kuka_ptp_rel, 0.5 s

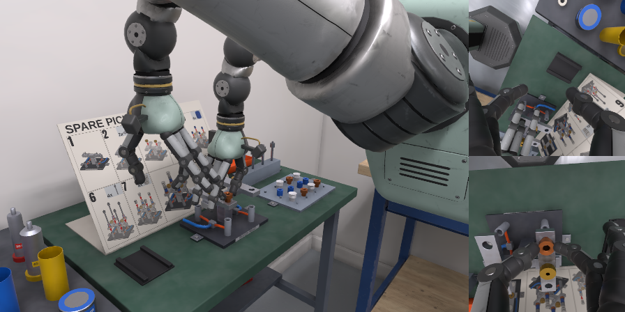R joints 110 1 -109 101 -66 15 99, 444 69 122, 1 3 -100, -2 100 3, 16, tips 0 -18 144, 23 78 145, 0 16 146, -23 78 145. L joints 140 51 -129 128 -74 24 6, 423 272 223, 1 0 -100, 90 44 1, 50, tips 0 35 145, 23 -99 133, 0 -33 147, -23 -96 135. Torso joints 760. Base. Camera -47 613 463, 62 -71 -33, -75 -66 2

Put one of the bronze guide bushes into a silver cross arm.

R: PTP_REL {A1 -1.00, A2 -0.13, A3 -0.59, A4 -0.19, A5 0.39, A6 -1.02, A7 -0.17}
R: GRIP(1.7)
L: GRIP(50.4)
